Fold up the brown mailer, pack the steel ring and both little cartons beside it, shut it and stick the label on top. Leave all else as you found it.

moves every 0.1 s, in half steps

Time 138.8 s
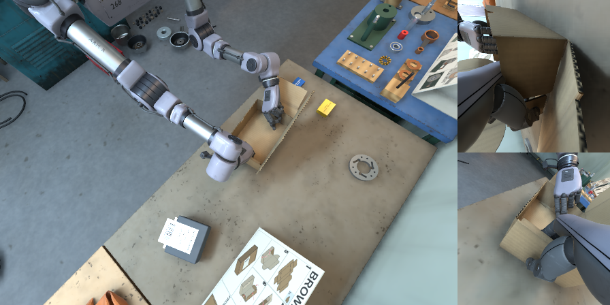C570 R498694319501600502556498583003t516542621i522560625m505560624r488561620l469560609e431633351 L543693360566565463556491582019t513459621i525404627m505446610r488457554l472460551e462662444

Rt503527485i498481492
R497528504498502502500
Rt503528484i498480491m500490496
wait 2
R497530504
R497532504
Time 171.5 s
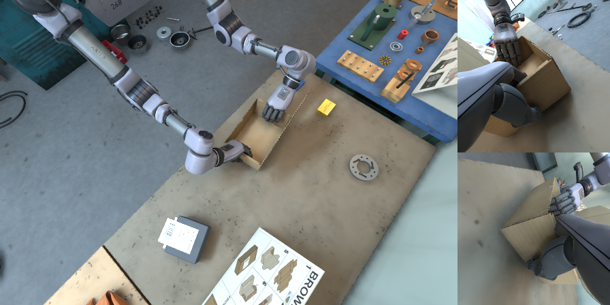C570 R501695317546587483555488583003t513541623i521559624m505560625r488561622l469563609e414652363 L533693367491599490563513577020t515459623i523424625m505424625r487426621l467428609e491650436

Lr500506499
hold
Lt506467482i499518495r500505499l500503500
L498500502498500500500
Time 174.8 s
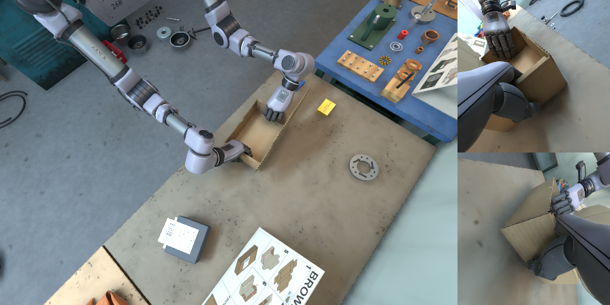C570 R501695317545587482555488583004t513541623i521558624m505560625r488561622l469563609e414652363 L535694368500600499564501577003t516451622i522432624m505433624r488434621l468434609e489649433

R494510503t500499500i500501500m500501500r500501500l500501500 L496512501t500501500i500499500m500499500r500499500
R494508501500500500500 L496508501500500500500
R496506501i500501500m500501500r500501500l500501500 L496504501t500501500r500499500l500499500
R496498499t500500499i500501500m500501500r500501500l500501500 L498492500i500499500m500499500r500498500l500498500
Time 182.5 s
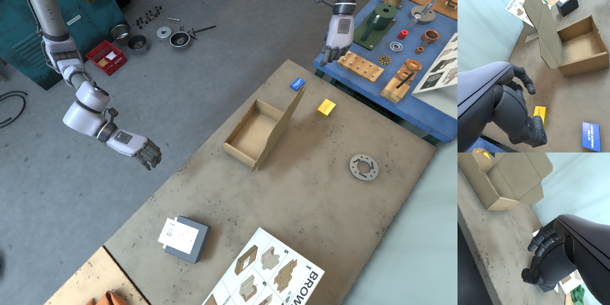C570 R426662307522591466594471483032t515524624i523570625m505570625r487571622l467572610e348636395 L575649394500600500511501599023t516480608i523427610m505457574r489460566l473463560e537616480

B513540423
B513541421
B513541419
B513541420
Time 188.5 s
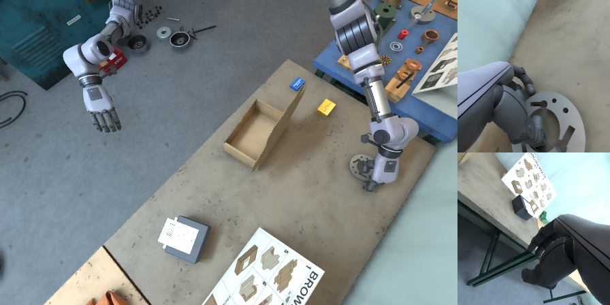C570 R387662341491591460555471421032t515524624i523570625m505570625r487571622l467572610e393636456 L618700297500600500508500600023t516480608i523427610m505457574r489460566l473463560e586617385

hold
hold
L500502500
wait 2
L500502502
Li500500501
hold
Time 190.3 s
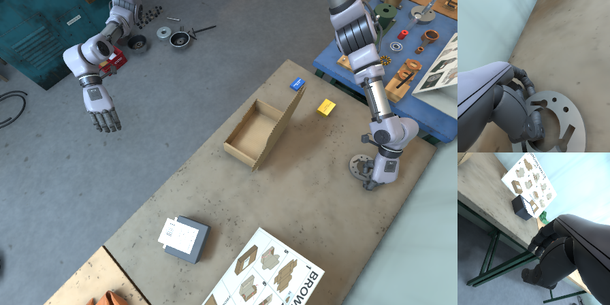C570 R387662341491591460555471421032t515524624i523570625m505570625r487571622l467572610e393636456 L618700297500600500508500600013t516473608i523434609m505457574r489460566l473463560e586617385

hold
Lt500499501
Lt500493497i499508497m500500499r500500499l500500498
Lt502485494i499516493m500500497r500500497l500500497
Lt502478489i498521488
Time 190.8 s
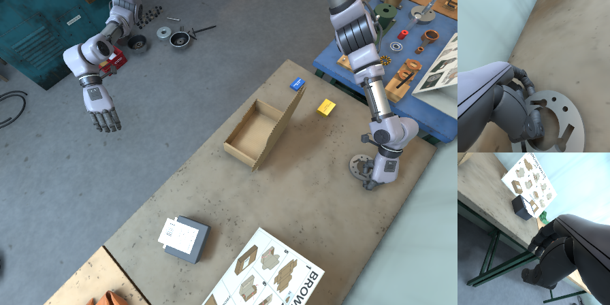C570 R387662341491591460555471421032t515524624i523570625m505570625r487571622l467572610e393636456 L618701298500600500508500600011t516472608i523434609m505457573r489460565l473463558e586617385

Lm500500497r500500497l500500497
Lt503477489i498520489m500500497r500500497
Lm500500497l500500498
Lm500500497r500500497l500500498
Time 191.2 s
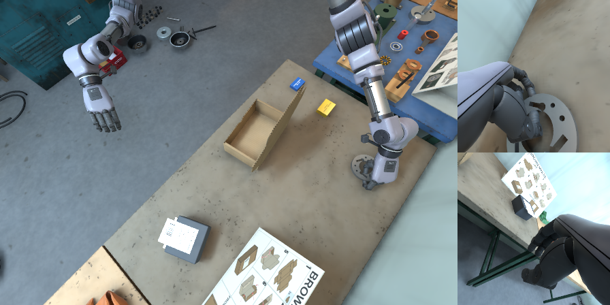C570 R387662341491591460555471421032t515524624i523570625m505570625r487571622l467572610e393636456 L618701297500600500508500600009t514470608i522436609m505457568r489460561l473463555e586617385

Lm500500497l500499498
Li498520488m500500497r500499497l500499498
hold
Lm500499498r500499498l500499498
hold
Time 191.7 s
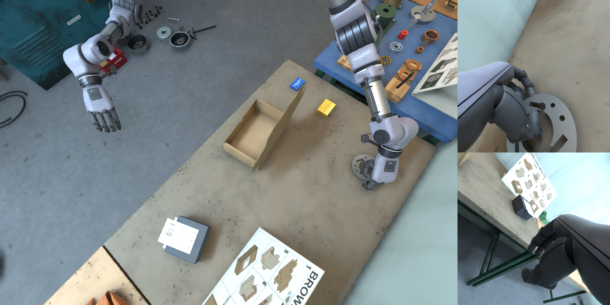C570 R387662341491591460555471421032t515524624i523570625m505570625r487571622l467572610e393636456 L618701298500600500508500600009t514470608i522436609m505457565r488459558l473461553e586617385

L500494500t505478489m500499498r500499498
L500486500
L502478500t506478488m500499499r500499499l500499499
L502472500
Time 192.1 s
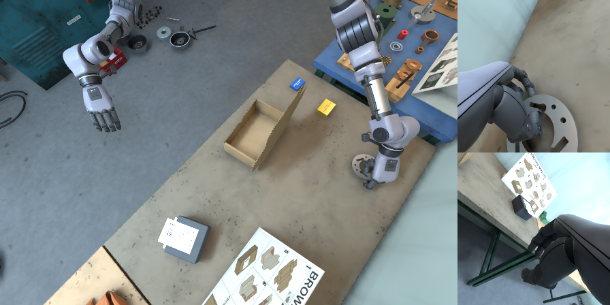C570 R387662341491591461555471421032t515524624i523570625m505570625r487571622l467572610e393636456 L618698298500600500508500600009t514470609i522436609m505455563r488458556l472461551e587617387

L502452498
L502418498
L502396500
L502390500
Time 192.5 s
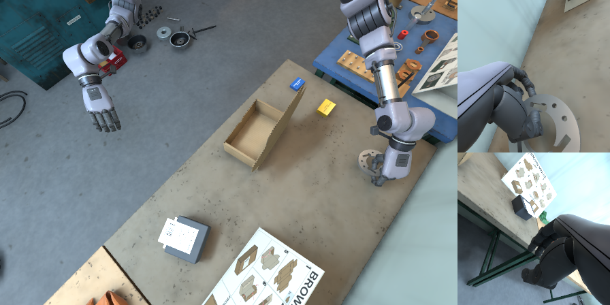C570 R387662341492591461555471421032t515524624i523570625m505570625r487571622l467572610e393636456 L618683298501600499508501600010t515470609i522436609m505455563r488458556l472460551e597610396

L500416498
L498458498
hold
hold
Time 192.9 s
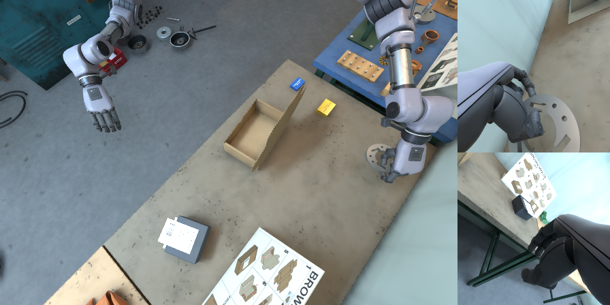C570 R387662341491591461555471421032t515524624i523570625m505570625r487571622l467572610e393636456 L618673298500600500508500600010t515470609i522436609m505455563r488458556l472460551e603603399

hold
hold
L502496498502500500500
L502496498
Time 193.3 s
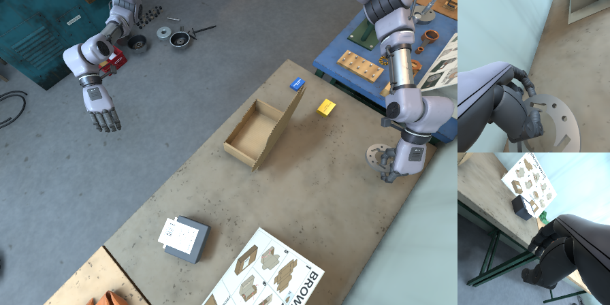C570 R387662341491591461555471421032t515524624i523570625m505570625r487571622l467572610e393636456 L618673298500600500508500600010t515470609i522436609m505455563r488458556l472460551e603603399

L502496498
hold
hold
L481462482498508500500
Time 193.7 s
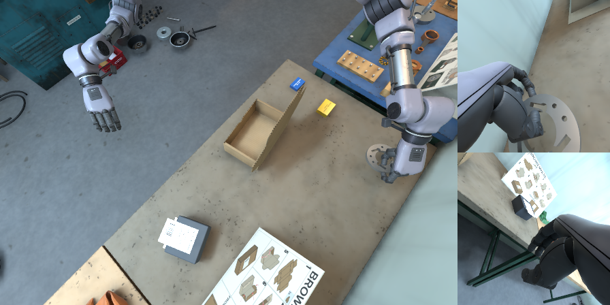C570 R387662341491591461555471421032t515524624i523570625m505570625r487571622l467572610e393636456 L618673298500600500508500600010t515470609i522436609m505455563r488458556l472460551e603603398

L463428467494514503500t505477486
L454412460492516503500
L449418466492518503500
L444418473494518503500
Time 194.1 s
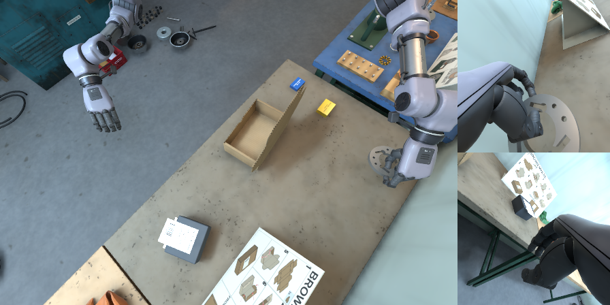C570 R387662341491591461555471421032t515524624i523570625m505570625r487571622l467572610e393636456 L607655290498600494521507598010t515470609i522436609m505455563r488458556l472460551e607597396

L443418479494520503500
L439418484494520503500
L436422490496520503500
L433424497498522502500
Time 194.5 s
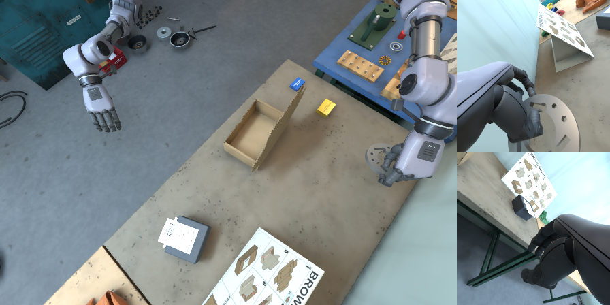C570 R387662341491591461555471421032t515524624i523570625m505570625r487571622l467572610e393636456 L595640286495599490533511594010t514470609i522436609m505455563r488458556l472460551e610588395

L430426501498522500500
L428428508500524500500
L427432516500524500500
L423434524502526500500
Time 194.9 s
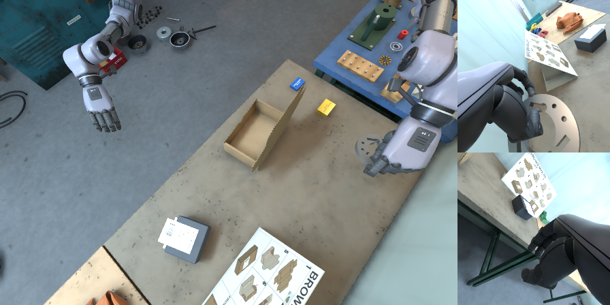C570 R387662341491591461555471421032t515524624i523570625m505570625r487571622l467572610e393636456 L577623289494599490552512585009t514470609i522436609m505455563r488458556l472460551e613579393

L424440532504526497500
L425446540504526497500
L426450548505526495500
L429456554507526495500
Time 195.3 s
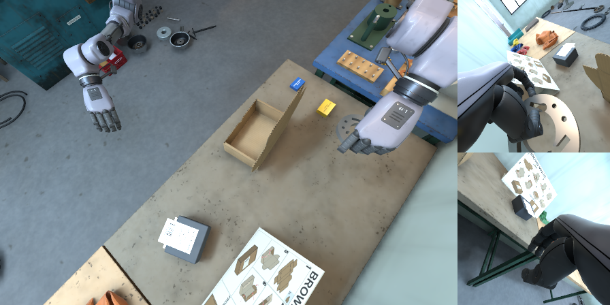C570 R387662341491591461555471421032t515524624i523570625m505570625r487571622l467572610e393636456 L560612298495600493567508573009t515470609i522436609m505455563r488458556l472460551e615569392

L431462560507526495500
L434466567509528493500e506418497
L443472568511526490500e504420497
L466484545507516495500e500452498
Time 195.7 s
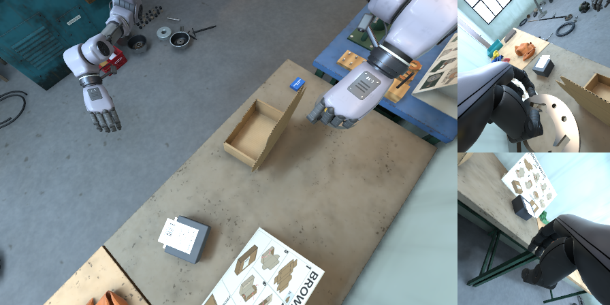C570 R387662341491591461555471421032t515524624i523570625m505570625r487571622l467572610e393636456 L547606312500600499580500560010t515470609i522436609m505455563r488458556l472460551e615555391

Lt506477486e500482500
hold
hold
hold
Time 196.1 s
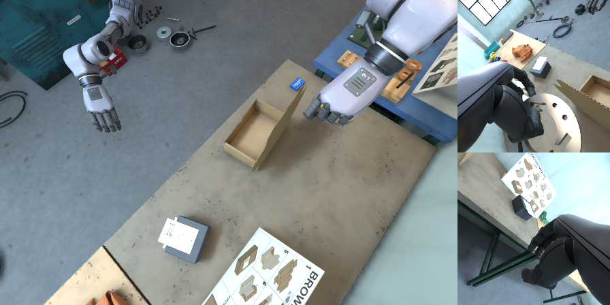C570 R387662341491591460555471421032t515524624i523570625m505570625r487571622l467572610e393636456 L546606312500600500581500559010t515470609i522436609m505455563r488458556l472460551e615553391

L502496500502500498500 B500497504
Le500494500 B499493512
Le500510500 B498488521
L498498502e504518499 B498482529
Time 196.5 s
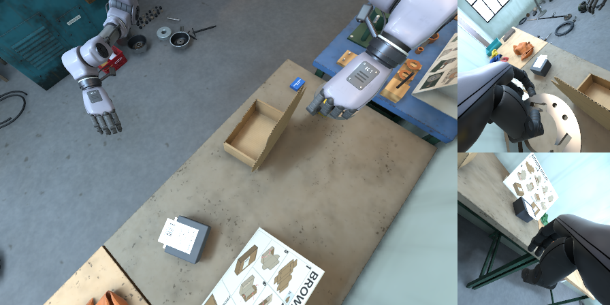C570 R389662338493591460558471424032t515524624i523570625m505570625r487571622l467572610e390636454 L549606317500600500578500563010t515470609i522436609m505455563r488458556l472460551e614550397

Le502518502 B498477537
B498473545
Le500494500 B497469552
Le500506500 B497465558
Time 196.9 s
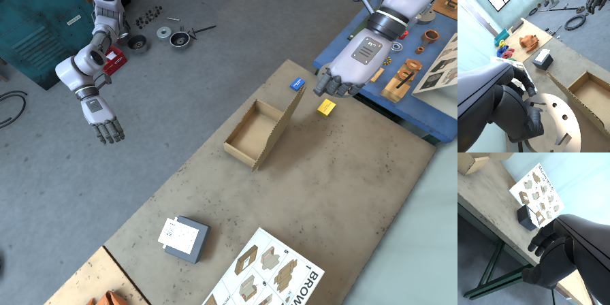C570 R392662329499591460568471433032t515524624i523570625m505570625r487571622l467572610e378636445 L554606331500600500568500573010t515470609i522436609m505455563r488458556l472460551e608551418

Le500512500 B497462564
Le500512500 B497458569
Le500512500 B497456573
L500498500502500498500e502510500 B498453578
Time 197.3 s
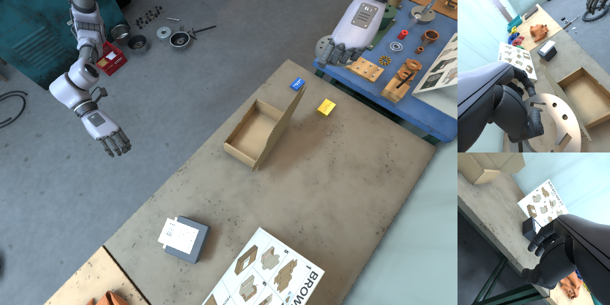C570 R400662317507592460581471449032t515524624i523570625m505570625r487571622l467572610e362636428 L557606354500600500551500586010t515470609i522436609m505455563r488458556l472460551e592551449

Le500510500 B498451581
B497451581
Le500494500 B497451582
Le500514502 B497450583
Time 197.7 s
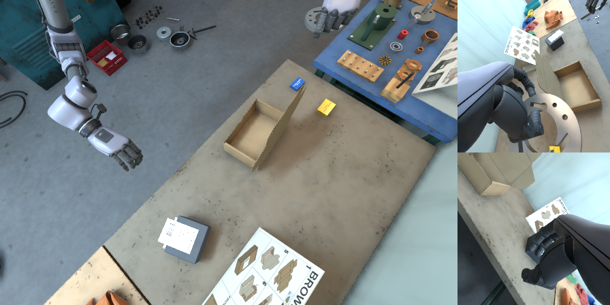C570 R410662307516592463590471468032t515524624i523570625m505570625r487571622l467572610e347636403 L556606376500600500531500595010t515470609i522436609m505455563r488458556l472460551e565549480

Le503528504 B497451581
Le501526504 B497453579
Le501526504 B498454578
Le501526504 B498456573
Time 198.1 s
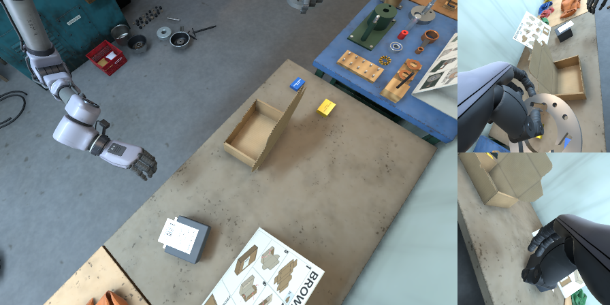C570 R425662298525592468596471493032t515524624i523570625m505570625r487571622l467572610e339636377 L547606403500600500505500600010t516470609i522436609m505455563r488458556l472460551e533549504

Le501526504 B497458569
Le501526504 B497462564
Le501526504 B497466557
Le501526504 B497470550
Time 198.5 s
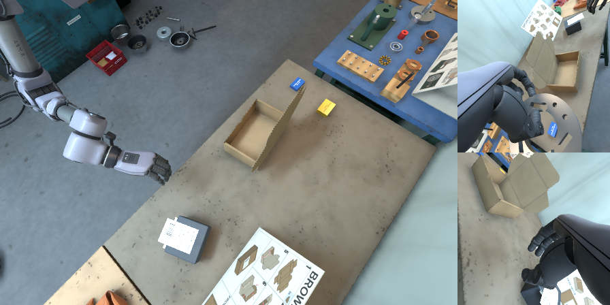C570 R436662294530592474595471511032t515524624i523570625m505570625r487571622l467572610e338636355 L537606420500600500486500599010t516470609i522436609m505455563r488458556l472460551e503549517

Le501526504 B498474544
Re498498500 L498498502502500500500e501526504 B498479536
Le501526504 B498483528
L500496502 B499488519
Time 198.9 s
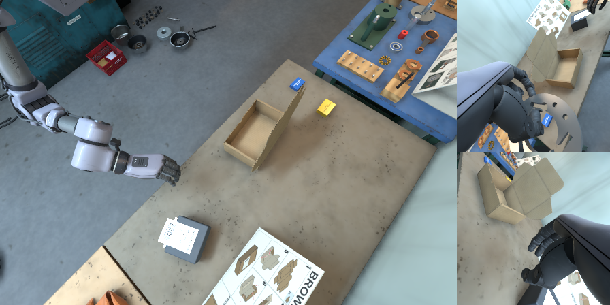C570 R443662293533592477594471520032t515524624i523570625m505570625r487571622l467572610e339636342 L530606428500600500476500597010t516470609i522436609m505455563r488458556l472460551e485553522

B499494510
hold
hold
hold
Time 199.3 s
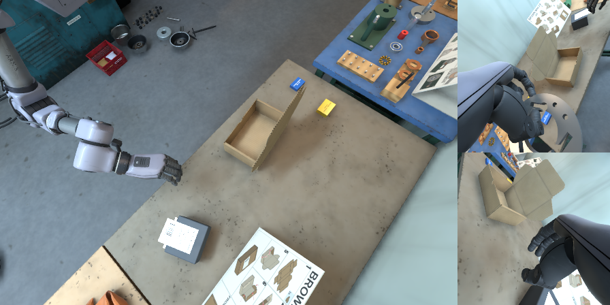C570 R444662293533591477593471521032t515524624i523570625m505570625r487571622l467572610e339636341 L529606430500600500475500597010t516470609i522436609m505455563r488458556l472460551e482552523

hold
hold
hold
R500502500 L500500500t505477485i498520489
R500514500e500514500 L500510500e500512500
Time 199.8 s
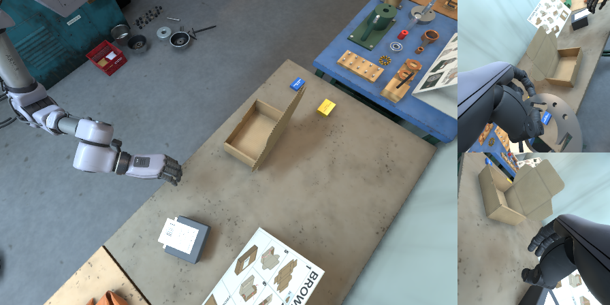C570 R444662293533591477593471521032t515524624i523570625m505570625r487571622l467572610e339636341 L529606430500600500475500597010t516470609i522436609m505455563r488458556l472460551e482550523

R502530500e500530500 L500526502e500540502
R500542500e502542502 L500540500e500548500
R500550500e501542504 L500548500e500542500
R500552500e501544504 L500548500e500542500
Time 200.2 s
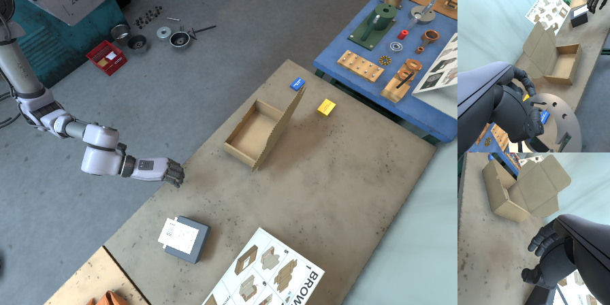C570 R444670293533591477593471521032t515524624i523570625m505570625r487571622l467572610e339644341 L529615429500600500475500597009t516470609i522435610m505455563r488458556l472460551e482560523

R500544500e500544502 L500540500e500540500
R502540500e500542500 L500538500e500538500
R502540500e500540500 L500538500e500536500
R500542500e500542500 L500540502e500536500
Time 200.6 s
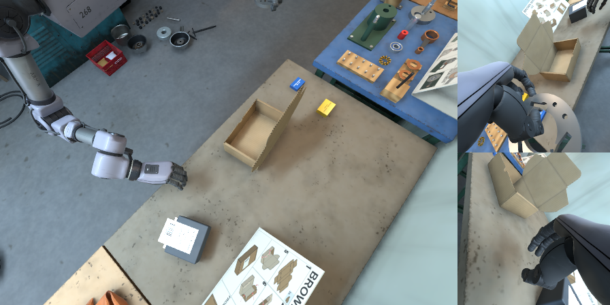C570 R444679293533591477593471521032t515524624i523570625m505570625r487571622l467572610e339653341 L529623429501600500475500597009t516470609i522435610m505455563r488458556l472460551e482570523

R500542500e500542500 L500538502e500538500
R500534500e500540498 L500532500e500534500
R502522500e499534494 L500518500e500524500
Le500508500
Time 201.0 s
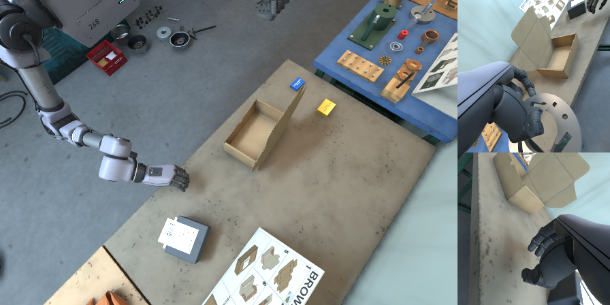C570 R444688293533591477593471521032t515524624i523570625m505570625r487571622l467572610e339662341 L529632429500600500475500597009t516470609i522435610m505455563r488458556l472460551e482578523

hold
Le500496500
Le500510500
Le500516502
